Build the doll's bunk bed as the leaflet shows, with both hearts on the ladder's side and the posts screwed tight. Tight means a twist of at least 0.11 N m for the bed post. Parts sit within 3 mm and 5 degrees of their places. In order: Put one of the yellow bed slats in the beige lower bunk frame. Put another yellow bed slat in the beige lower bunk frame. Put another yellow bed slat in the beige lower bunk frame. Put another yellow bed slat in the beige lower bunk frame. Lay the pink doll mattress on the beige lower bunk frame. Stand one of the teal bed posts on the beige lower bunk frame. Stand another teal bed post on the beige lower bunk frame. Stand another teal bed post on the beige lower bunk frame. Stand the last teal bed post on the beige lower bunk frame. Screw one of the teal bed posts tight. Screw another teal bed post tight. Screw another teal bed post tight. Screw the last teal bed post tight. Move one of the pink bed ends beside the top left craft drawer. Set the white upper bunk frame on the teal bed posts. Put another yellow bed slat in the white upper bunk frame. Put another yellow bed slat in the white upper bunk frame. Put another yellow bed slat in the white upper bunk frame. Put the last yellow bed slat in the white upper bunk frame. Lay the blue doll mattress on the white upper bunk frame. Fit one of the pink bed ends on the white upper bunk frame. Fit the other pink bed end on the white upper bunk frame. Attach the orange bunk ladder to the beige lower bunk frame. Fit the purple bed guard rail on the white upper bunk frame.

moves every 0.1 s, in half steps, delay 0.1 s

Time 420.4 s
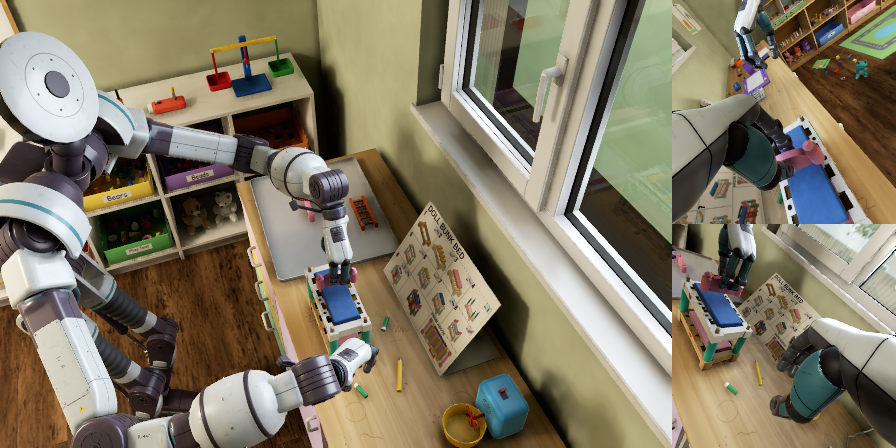C546 R493825442508599512563486577039t522528653i533588654m509588654e368800393 L484832524497600501470499595005t521457653i534432655m510430654e414811636

L529506392
L525508401
L519510425
L513510452
L506510476
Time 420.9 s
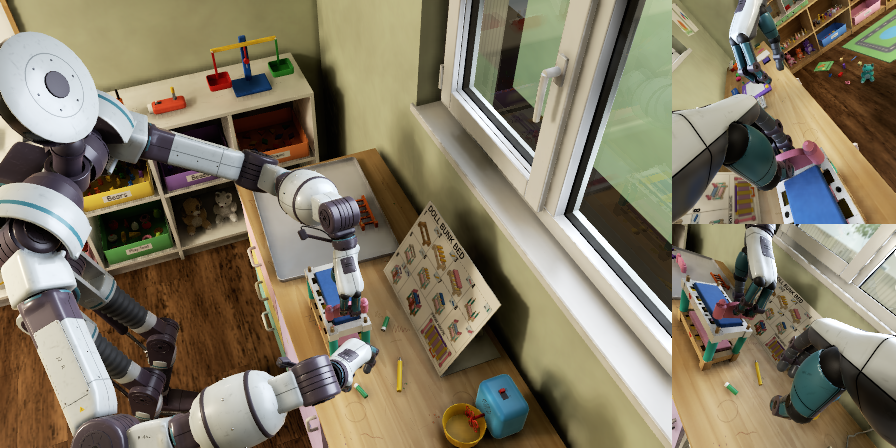C546 R493825441508599512563486577039t522528653i533588654m509588654e368800393 L490833501497600501470498595005t521457653i534432655m510430654e423810613

L502506491
hold
hold
Lt507466486i495519492m498517491
L500500500498498499500
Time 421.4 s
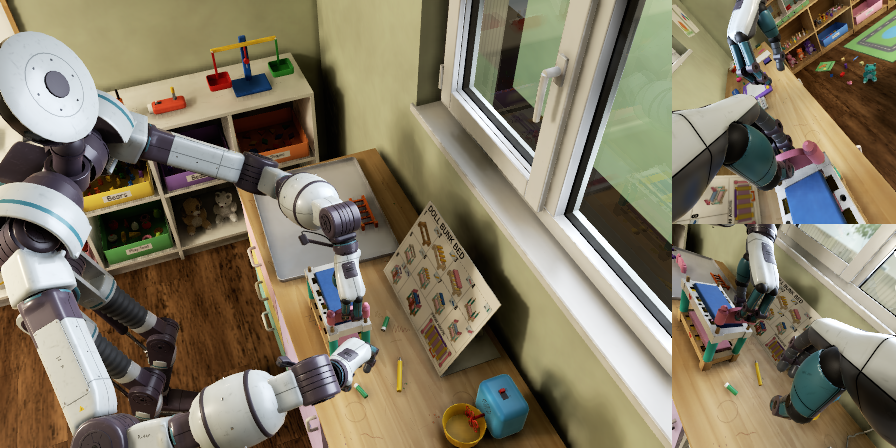C546 R493825442508599512563486577039t522528653i533588654m509588654e368800393 L491834499498600500470499595005t521457653i534432655m510430654e423810611

L500502500496494499500
L500506500493488498500
L500510500493488498500
L500514500496492499500
L500516500498496500500
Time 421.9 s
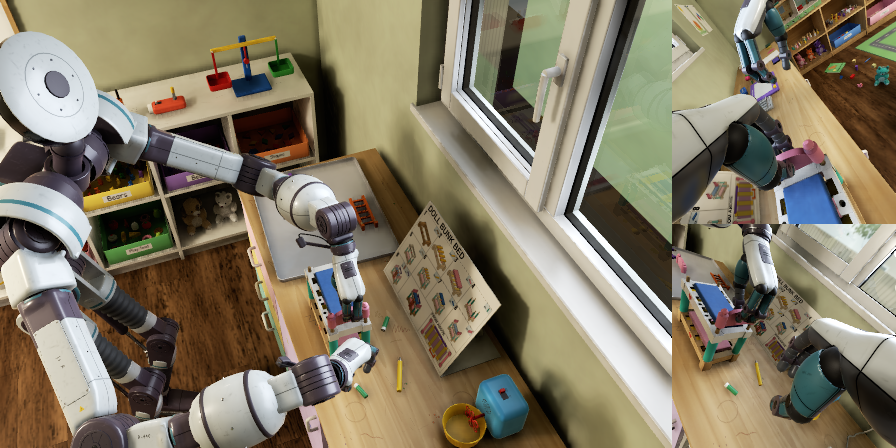C546 R493825442508599512563486577039t522528653i533588654m509588654e368801393 L491836499500600496463503593005t522457653i534431655m512430654e421813612

L500518500498498500500
L500518500
L500518500
L500518500
L500516500
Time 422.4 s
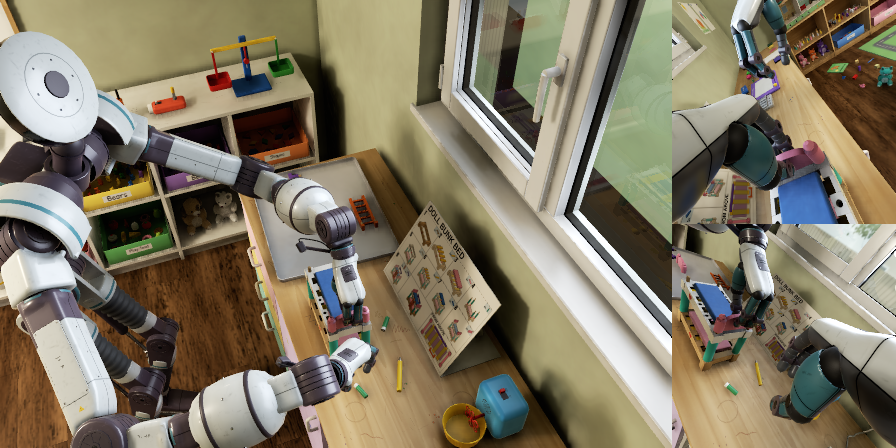C546 R492825442508599512563486577039t522528653i533588654m509588654e368800393 L491840498500600495462504592005t522457653i533432655m512430654e419815613

L500514500
L500510500
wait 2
Lt503482495i498510497m497509496
L500500500t500501500i500501500m500501500
Li500499500m500499500
